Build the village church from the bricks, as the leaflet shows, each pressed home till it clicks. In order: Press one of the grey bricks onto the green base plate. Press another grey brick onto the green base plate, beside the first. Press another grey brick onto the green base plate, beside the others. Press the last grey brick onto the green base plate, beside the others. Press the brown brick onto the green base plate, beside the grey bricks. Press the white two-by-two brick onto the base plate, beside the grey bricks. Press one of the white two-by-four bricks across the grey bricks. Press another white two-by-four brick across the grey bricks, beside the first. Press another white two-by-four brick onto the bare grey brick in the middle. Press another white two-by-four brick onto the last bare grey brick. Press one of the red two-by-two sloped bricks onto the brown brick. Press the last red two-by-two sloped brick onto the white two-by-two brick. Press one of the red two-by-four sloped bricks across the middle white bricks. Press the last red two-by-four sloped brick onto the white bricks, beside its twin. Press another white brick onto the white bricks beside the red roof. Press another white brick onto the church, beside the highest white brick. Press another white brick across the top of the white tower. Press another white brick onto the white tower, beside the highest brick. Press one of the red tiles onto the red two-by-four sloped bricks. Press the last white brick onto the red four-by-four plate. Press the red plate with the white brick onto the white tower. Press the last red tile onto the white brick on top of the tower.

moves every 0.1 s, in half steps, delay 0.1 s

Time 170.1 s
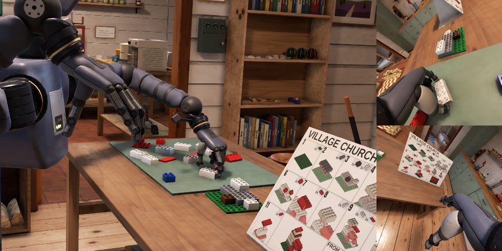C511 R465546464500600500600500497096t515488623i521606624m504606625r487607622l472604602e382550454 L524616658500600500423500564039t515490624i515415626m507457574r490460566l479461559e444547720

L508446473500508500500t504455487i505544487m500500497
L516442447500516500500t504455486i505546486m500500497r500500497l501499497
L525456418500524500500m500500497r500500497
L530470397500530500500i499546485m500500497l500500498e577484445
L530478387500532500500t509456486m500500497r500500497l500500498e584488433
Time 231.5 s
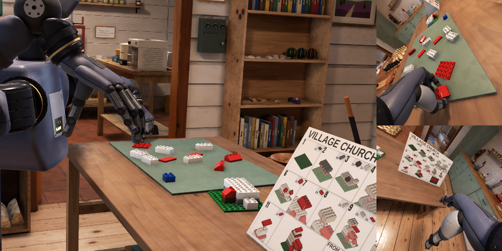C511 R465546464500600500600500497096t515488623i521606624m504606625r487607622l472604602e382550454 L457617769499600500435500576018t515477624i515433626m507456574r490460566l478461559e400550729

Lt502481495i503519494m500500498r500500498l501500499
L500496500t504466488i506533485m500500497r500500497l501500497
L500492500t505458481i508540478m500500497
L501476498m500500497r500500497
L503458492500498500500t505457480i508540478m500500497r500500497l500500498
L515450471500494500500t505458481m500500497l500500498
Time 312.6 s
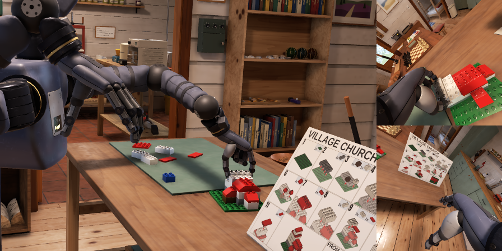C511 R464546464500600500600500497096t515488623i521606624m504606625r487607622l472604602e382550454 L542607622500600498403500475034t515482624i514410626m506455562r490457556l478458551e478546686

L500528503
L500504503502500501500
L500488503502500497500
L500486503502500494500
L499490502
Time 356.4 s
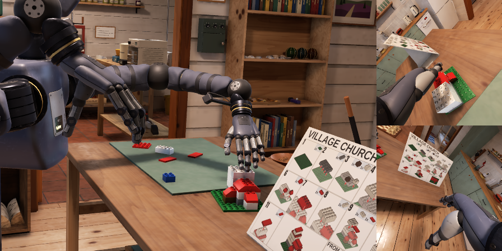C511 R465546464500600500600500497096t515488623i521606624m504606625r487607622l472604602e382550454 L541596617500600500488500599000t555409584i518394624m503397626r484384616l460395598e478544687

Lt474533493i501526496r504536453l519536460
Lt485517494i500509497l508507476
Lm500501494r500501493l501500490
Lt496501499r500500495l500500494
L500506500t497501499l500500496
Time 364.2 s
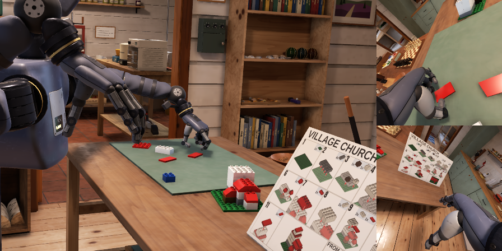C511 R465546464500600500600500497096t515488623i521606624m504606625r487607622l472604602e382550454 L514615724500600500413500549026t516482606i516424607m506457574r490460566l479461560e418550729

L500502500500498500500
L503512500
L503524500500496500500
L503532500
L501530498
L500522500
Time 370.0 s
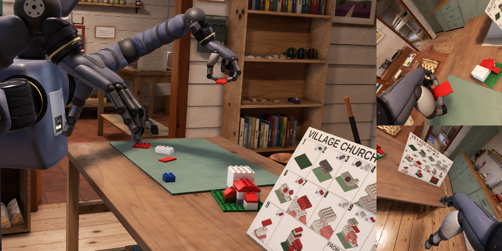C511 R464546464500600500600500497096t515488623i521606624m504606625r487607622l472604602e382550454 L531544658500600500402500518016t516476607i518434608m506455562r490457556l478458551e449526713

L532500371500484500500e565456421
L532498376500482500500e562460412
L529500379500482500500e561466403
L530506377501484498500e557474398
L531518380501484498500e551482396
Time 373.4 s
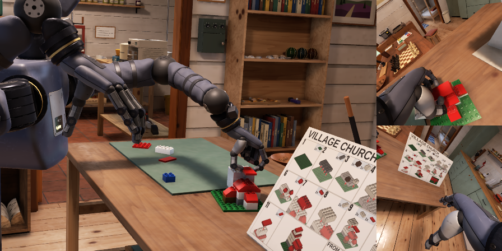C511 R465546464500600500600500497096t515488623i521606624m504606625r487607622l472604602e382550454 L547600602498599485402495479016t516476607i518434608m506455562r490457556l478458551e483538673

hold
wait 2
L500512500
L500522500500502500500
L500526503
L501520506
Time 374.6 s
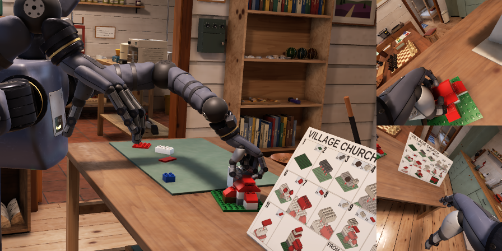C511 R465546464500600500600500497096t515488623i521606624m504606625r487607622l472604602e382550454 L547606602498599485402495480016t516476607i518434608m506455562r490457556l478458551e483541674

hold
hold
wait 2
Lt500499499i501504499
L500504500t499500500i500501500
L500502500t500502500i500498500
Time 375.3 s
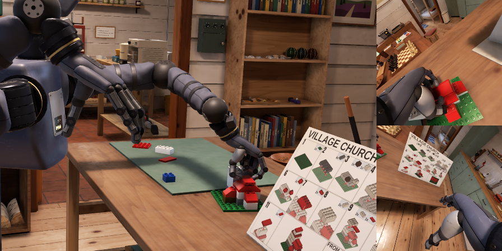C511 R464546464500600500600500497096t515488623i521606624m504606625r487607622l472604602e382550454 L547606602499599485402496480016t516476607i518434608m506455562r490457556l478458551e483541674

L500500500t499503500i499497500
L499496502t500505501i500495500
L500492500502500501500t500506500i499491500m500501503r500501502l500501501e500490497
L501490498517500498500t500504499i499493499m500501506r500502504l500500503e506476472
L499490494530500497500r500501503l500501504
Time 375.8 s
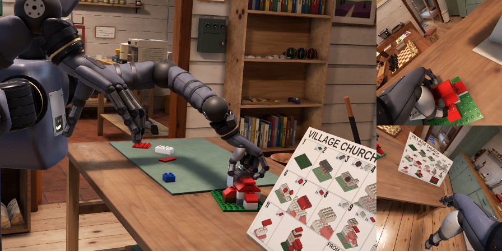C511 R465546464500600500600500497096t515488623i521606624m504606625r487607622l472604602e382550454 L547605603498599487402496480026t516482608i517427608m506455564r490458557l478459552e483540674

L499492494522500497500t500500499m500500506r500501506
Lm500500506l501502504
Lr500501505
Lm500500503l501501503
Lr500500502
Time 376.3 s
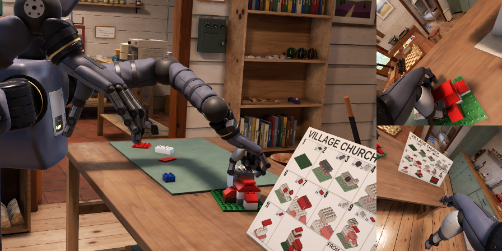C511 R465546464500600500600500497096t515488623i521606624m504606625r487607622l472604602e382550454 L547604603500600500402500480028t516483607i516424607m506456573r490460564l478461558e485537667

Ll500500502
Lt501492500i501508500r500500501
L500502500t502488500i502512500
Li501512500
Lt501493500i500505500
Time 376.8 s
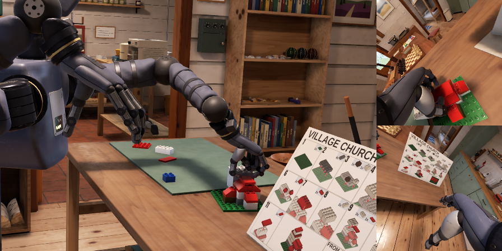C511 R465546464500600500600500497096t515488623i521606624m504606625r487607622l472604602e382550454 L547605602500600500402500480015t517474607i518433608m506456574r490460566l478461560e485537667

L500504500i500503500
L500510500t499500500i500501500
L499516502t499501498i501507497m500500499r500500499l501500499
L499520502t500501500i500501500m500500501r501500500l501500500
L499526502t501497499i501504499m500501500r500500499l501500499
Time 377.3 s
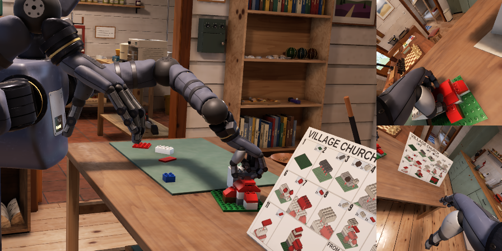C511 R465546464500600500600500497096t515488623i521606624m504606625r487607622l472604602e382550454 L547606602500600499402500480007t517470605i518439606m506456573r490460566l479461559e485538667

L499532502t501491498i501506498m500500497r500500497l500500498
L499536502t502489497i502509497m500500497
Lt501492498i501506498m500500497r500500497l501500497
L497516500t501498501i500500502m500500497r500500497
L496496502t500502503i499495504m500500497l501499498
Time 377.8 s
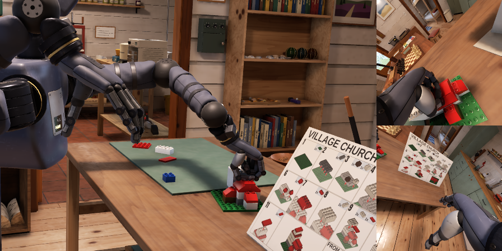C511 R464546464500600500600500497096t515488623i521606624m504606625r487607622l472604602e382550454 L547608602501600500402501480000t518460601i520447602m506456570r490460563l479461557e485539667

L498486503500500503500t500504503i499495504m500500497r500500497l500500498
L500486503t499505502i498495503m500500497r500500497l500500498
Lt499507502i498494502m500500506r500500505l500501504
Li499495502m500500506
Lt500504502m500500506
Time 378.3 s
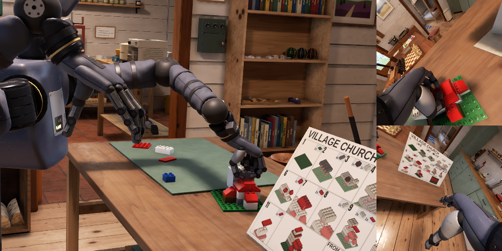C511 R465546464500600500600500497096t515488623i521606624m504606625r487607622l472604602e382550454 L547606602500600500402500480003t518466605i518439607m507457570r490460562l479461556e485538667

hold
Lm500500502l500500501
L500484500
L500460500
L500432500
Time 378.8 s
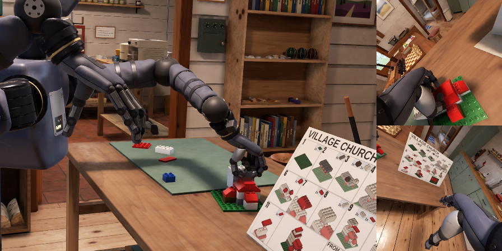C511 R465546464500600500600500497096t515488623i521606624m504606625r487607622l472604602e382550454 L547602602500600500402500480007t518469607i518437608m507457574r490460566l479461560e485537667

L499412502
L499430502e492462501
L498468499
hold
hold
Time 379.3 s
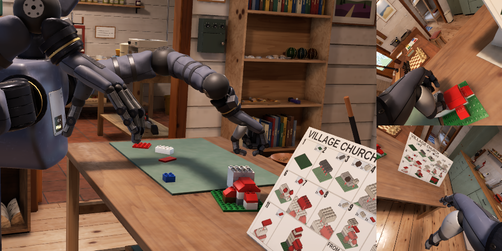C511 R465546464500600500600500497096t515488623i521606624m504606625r487607622l472604602e382550454 L547589602500600500402500480007t518469607i518437608m507457575r490460566l479461560e483530668

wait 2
Li500500501
Lt500504506i499494508m499500506
Lt500517515i499480516m499496524
Lt500532517i501466515m497472544
Lt500537511i505466508m499449544
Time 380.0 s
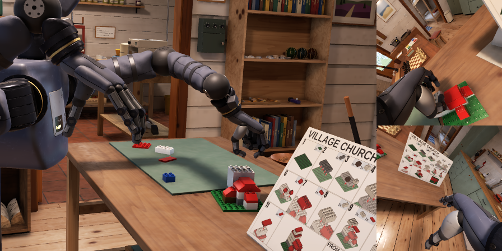C511 R465546464500600500600500497096t515488623i521606624m504606625r487607622l472604602e382550454 L547589602500600500402500480015t518474613i517430617m506457583r490460566l479461560e483530668

Lt498526503i505480502m498445527
Lt498513499i505492499m503463507
Lt498505498i503497499m502481499
Lt499502499m502492499
Lt499499500i501500500m501500500
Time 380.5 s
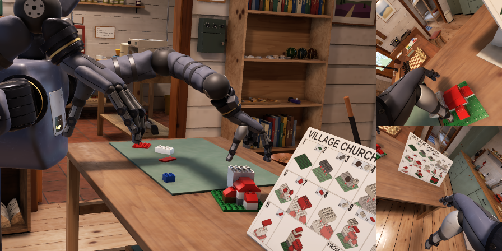C511 R465546464500600500600500497096t515488623i521606624m504606625r487607622l472604602e382550454 L547589602500600500402500480096t516511624i523396625m505398626r490460566l479461560e483530668

L502468501t499491501i500512501m501511500
L502416501t500483501i500515501
L499380502t500485501i500513500m500511500
L499374502t500488500i500511500m500512500e482442491
L502378514i500505500m500511500e479444494
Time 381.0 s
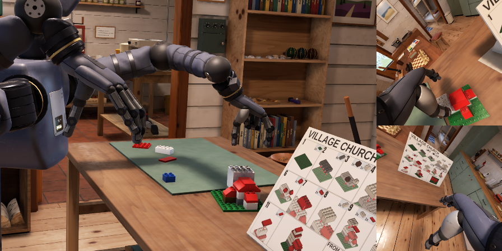C511 R465546464500600500600500497096t515488623i521606624m504606625r487607622l472604602e382550454 L547574603500600500402500480075t515497624i524409625m507406625r490460566l479461560e481524668

L509384532t500495500i500505500m500505500e479454504
L516404562i500501500e479468524
L522430590t500490500i500504500m500502500r500500499l500499499e479482541
L526458611500498500500t500499500i500501500m500501500r500500501l500499500e478498556
L529482620t500493500i500505500m500505500r500500499l500500499e480510560
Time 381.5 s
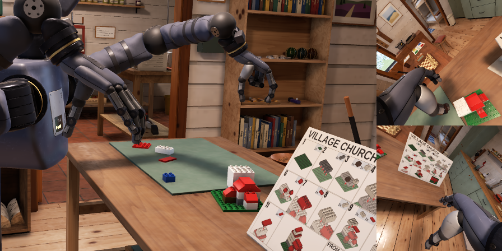C511 R465546463500600500600500497096t515488623i521606624m504606625r487607622l472604602e382550454 L550546615500600500402500480058t515489624i524416625m506415625r490460566l479461559e476513672

L531496621t500504500i500499500m500501500r500500501l500500501e480516560
L529500620i500499500e480518555
L522500623500496500500e477516553
L513500625500494500500m500499500e474516553
L501500624500492500500e469516554
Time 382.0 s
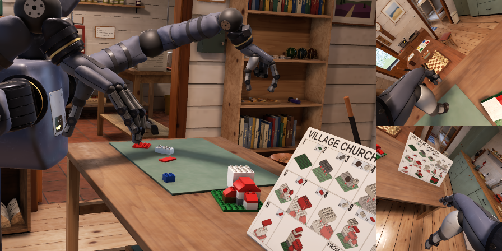C511 R465546464500600500600500497096t515488623i521606624m504606625r487607622l472604602e382550454 L558544651499600500403499478057t515489624i524417625m506417625r490460566l478461560e469518690

L488500622501488498500e465514556
L474500621501482498500e458512559
L460498618500480500500e451512558
L450498612500478500500e446514557
L440500608500476500500e442516556
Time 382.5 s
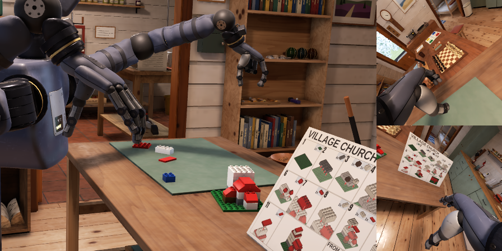C511 R465546464500600500600500497096t515488623i521606624m504606625r487607622l472604602e382550454 L553544680500600500406500466057t515489624i524417625m506417625r490460566l478461560e459521703

L430500602500474500500e438516556
L419500594502472501500e433520552
L409500584502470501500e431522548
L402500573500468503500e429526544
L394498563499466502500
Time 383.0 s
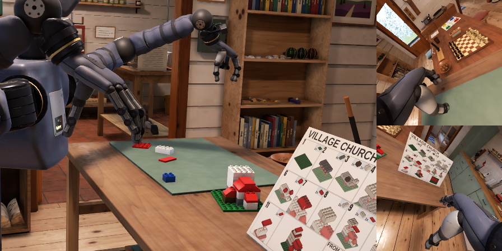C511 R465546464500600500600500497096t515488623i521606624m504606625r487607622l472604602e382550454 L533544707501600500417501444057t515489624i524417625m506417625r490460566l478461560e442526718

L389498556500466500500
L386500551502466501500
L387504550500464503500
L391518548500466503500
L398542545500470503500
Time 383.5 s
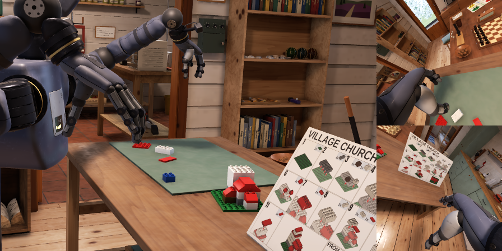C511 R465546464500600500600500497096t515488623i521606624m504606625r487607622l472604602e382550454 L503544722501600500439501421057t515489624i524417625m506417625r490460566l478461560e423537727

L418570535499476502500
L443598525499482502500
L470616513500490503500e443558499
L489622504e455550496
L497622500
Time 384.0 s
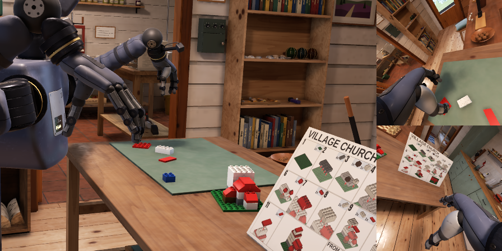C511 R465546464500600500600500497096t515488623i521606624m504606625r487607622l472604602e382550454 L484565731500600500456500410057t515489624i524417625m506417625r490460566l478461560e405554730

L500624500
L500620500
L500608500
L500590500e482514497
L500570500e491508498
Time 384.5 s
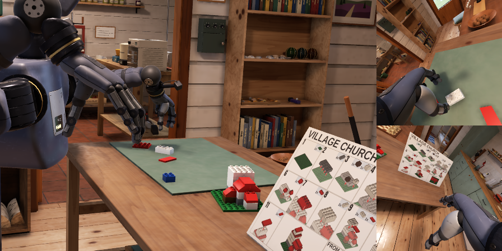C511 R465546464500600500600500497096t515488623i521606624m504606625r487607622l472604602e382550454 L484600731499600500456500410057t515489624i524417625m506417625r490460566l478461560e395561728

L500546500e496502499
L498526499
L500510500
hold
L500500500
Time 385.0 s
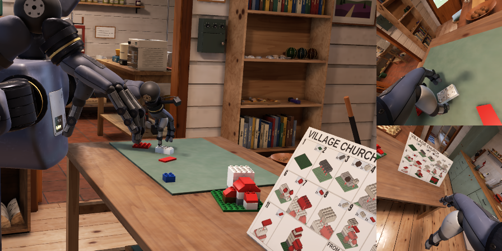C511 R465546464500600500600500497096t515488623i521606624m504606625r487607622l472604602e382550454 L484609731500600500456500410057t515489624i524417625m506417625r490460566l478461560e394561728

hold
Lt500499500i500501500m500501500
L500508500t500495500i500505500m500505500
L498520499
L498526499500498500500t500495500i500505500m500505500
L498528499t500496500i500505500m500505500
L500522500t500496500i500505500m500505500
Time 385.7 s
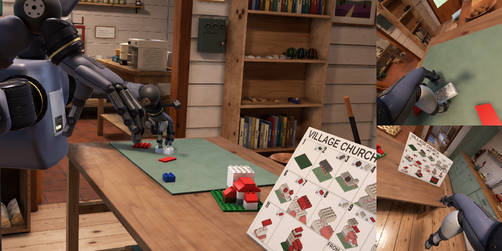C511 R465546464500600500600500497096t515488623i521606624m504606625r487607622l472604602e382550454 L484613730499600500457500410048t515485624i524422625m506421625r490460566l478461560e394561728

L500514500t500496500i500505500m500505500e503486502
Lt500496500i500505500m500505500
Lt500496500i500505500m500505500
Lt500496500i500505500m500505500
Lt500496500i500505500m500505500
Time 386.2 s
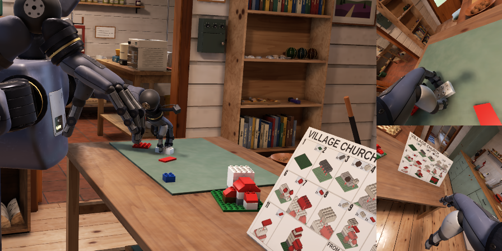C511 R465546464500600500600500497096t515488623i521606624m504606625r487607622l472604602e382550454 L484616730500600500457500410035t515479625i524429625m506429625r490460566l478461560e395559728

Lt500495500i500505500m500505500
Lt499500500i500505500m500506500
Lt501486496i499507498m500507497r500500499l501500499
L500498500t503469489i498514495m499513493r500500497l501500497
L500480503t505454479i497520492m499519490
L500458507t505457480r500500497
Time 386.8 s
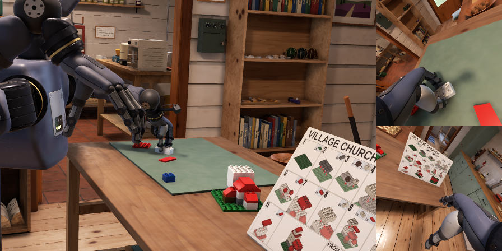C511 R465546464500600500600500497096t515488623i521606624m504606625r487607622l472604602e382550454 L484616730500600500457500410026t515476624i523435625m507435625r490460565l479461559e395559728

L497448533500494500500t505457481i497522492m499520491r500500497l500500497
L492450564500484500500
L470462585500476500500m498521490r500500497e479516494
L445476589500470500500t505458480r500500497l501499498e460526490
L420488562500470500500e447528484
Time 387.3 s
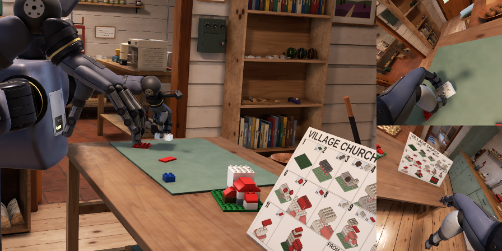C511 R465546464500600500600500497096t515488623i521606624m504606625r487607622l472604602e382550454 L481604742500600500467500406025t515474624i523434625m507434625r491460561l479460555e392561728

L407496527500474500500i498522491r500499497l500499498e434530478
L424510505502480501500e446526479
L451524498502488501500
L478526499r499499499l500499498
L494520501
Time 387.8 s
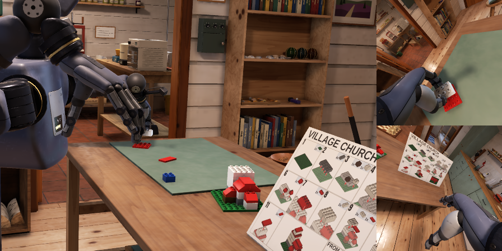C511 R464546464500600500600500497096t515488623i521606624m504606625r487607622l472604602e382550454 L462605751500600500487500401025t515474624i523434625m506434625r491459557l479459552e378568723

L500510500
Lr500499499
hold
hold
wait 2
L500500500
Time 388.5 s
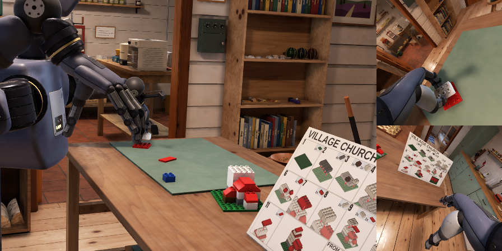C511 R465546464500600500600500497096t515488623i521606624m504606625r487607622l472604602e382550454 L461608750500600500487500401025t515474624i523434625m506434625r490458556l478458551e377568722

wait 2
L499510502501500496500
L499520502502502494500
L498524499501502496500
L498520499
L500514500
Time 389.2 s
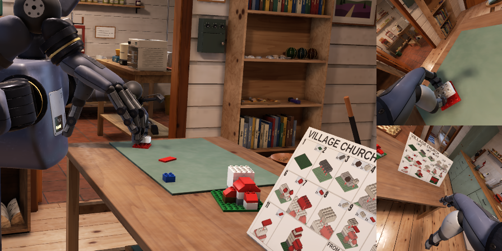C511 R465546464500600500600500497096t515488623i521606624m504606625r487607622l472604602e382550454 L461611751503600501486501401025t515474624i523434625m506434625r490458556l478458551e375568722

L500510500
L500508500
L500506500
L500504500
hold
hold
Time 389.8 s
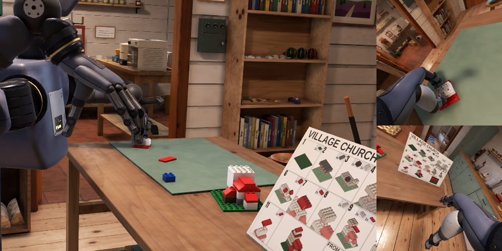C511 R465546464500600500600500497096t515488623i521606624m504606625r487607622l472604602e382550454 L461614751503600501486501401025t515474624i523434625m506434625r490458556l478458551e375568721

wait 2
L500514500
L500526500
L500534500e497508498
L499542502
L499538502
L497534500
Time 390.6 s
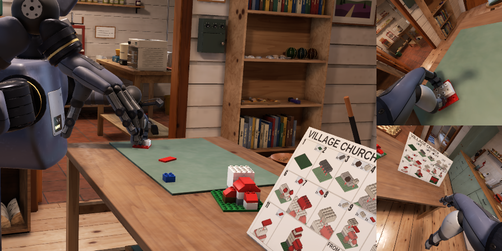C511 R464546463500600500600500497096t515488623i521606624m504606625r487607622l472604602e382550454 L461615751504600502486503401025t515475624i523435625m506435624r490458556l478458551e375569721

L499518502
L499504502
L499500502
hold
hold
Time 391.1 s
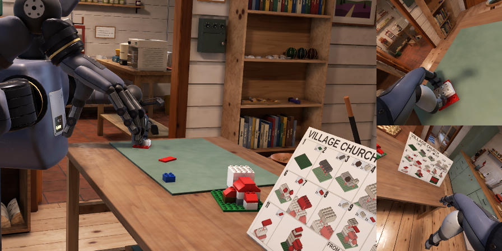C511 R465546464500600500600500497096t515488623i521606624m504606625r487607622l472604602e382550454 L461615751503600501486501401025t515475624i523435625m506435624r490458556l478458551e375569721

L502480497499502502500
L507456490499506504500
L521442469499520504500e515496506
L535444444499534504500
L549458422499548502500
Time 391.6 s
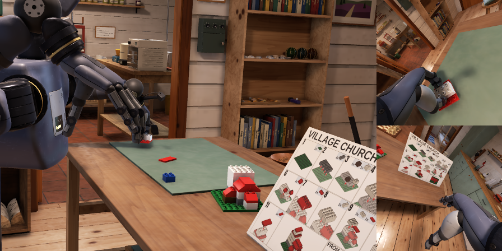C511 R465546464500600500600500497096t515488623i521606624m504606625r487607622l472604602e382550454 L463607748501600500480500402025t515475624i523435625m506435625r490458556l478458551e377568722

L556476410500556500500
L559484406500558500500e529488512
L558486404500558500500e536490512
L559486402498560499500e540486513
L560484405498560499500e548480514
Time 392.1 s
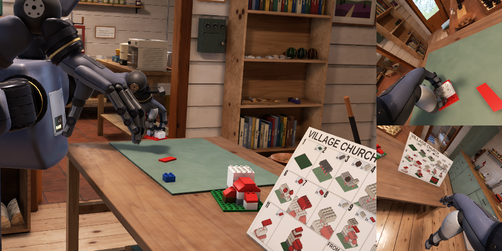C511 R465546464500600500600500497096t515488623i521606624m504606625r487607622l472604602e382550454 L477600724499600501435500424025t515475624i523435625m506435625r490458556l478458551e384564725

L560482405500558500500e556476515
L560478405498558499500
L560476405498560499500
L560472405498560499500
L560470405498558499500
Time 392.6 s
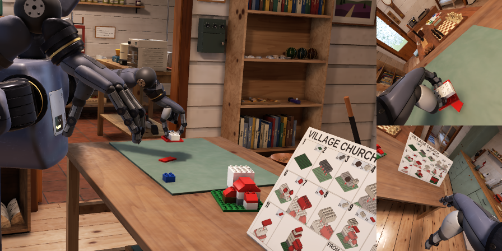C511 R465546464500600500600500497096t515488623i521606624m504606625r487607622l472604602e382550454 L493594698500600501405500469025t515475624i523435625m506435625r490458556l478458551e399557729

L560470405498558499500
L561470406498558499500
L563472404498558499500
L561474403498558499500
L560478405498558499500e594448466
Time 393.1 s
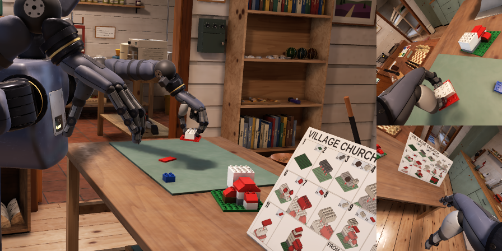C511 R465546464500600500600500497096t515488623i521606624m504606625r487607622l472604602e382550454 L511586670500600501404500529025t515475624i523435625m506435625r490458556l478458551e428541726

L561484406498560499500
L561490406498560499500
L563496404498558499500
L563500404500558500500
L561500406500558500500
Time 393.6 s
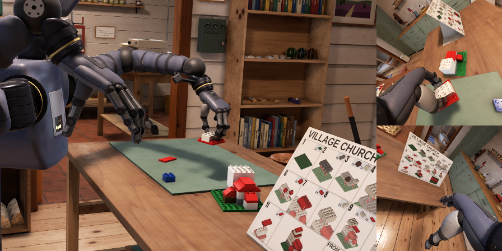C511 R465546464500600500600500497096t515488623i521606624m504606625r487607622l472604602e382550454 L525583647500600501430499571025t515475624i523435625m506435625r490458556l478458551e449534716

L559500406498558499500
L555502411498554499500e586514410
L549508419498548499500e576514407
L538516441498536499500
L523524463498524499500
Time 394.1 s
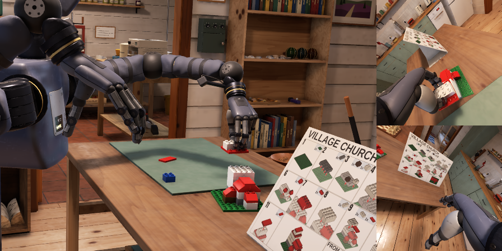C511 R465546464500600500600500497096t515488623i521606624m504606625r487607622l472604602e382550454 L542584620500600500477500597025t515475624i523435625m506435625r490458556l478458551e476538689

L512524484
L502516497
L500506503501500498500
L499502502
hold
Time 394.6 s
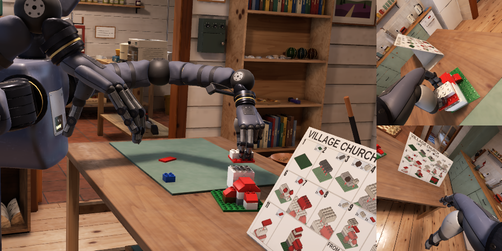C511 R465546464500600500600500497096t515488623i521606624m504606625r487607622l472604602e382550454 L544589617500600500485500599025t515475624i523435625m506435625r490458556l478458551e478540685

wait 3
L500500500
hold
hold
L504510501496500505500
L507522500492500507500
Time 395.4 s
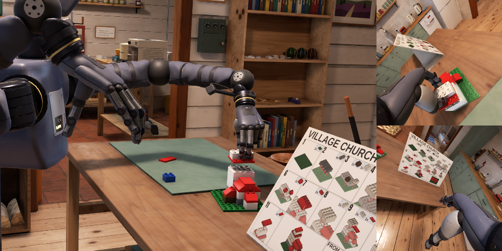C511 R465546464500600500600500497096t515488623i521606624m504606625r487607622l472604602e382550454 L544589617500600500484500599025t515475624i523435625m506435625r490458556l478458551e478541685

L506526499
L503518500499500502500
L500512500
L498510499
L500508500
